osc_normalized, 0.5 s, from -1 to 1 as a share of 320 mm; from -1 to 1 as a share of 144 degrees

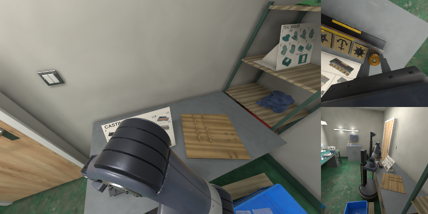R 106 426 101, 0 0 -100, -93 37 0, 31. Base. Head 9 45. Camera 20 168 765, 70 11 -71, 16 -99 0

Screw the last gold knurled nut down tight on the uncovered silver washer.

[0.001, -0.002, -0.001, 0.001, 0.000, -0.442, 1.00, 0.000, 0.000, 0.000, 0.000, 0.000]
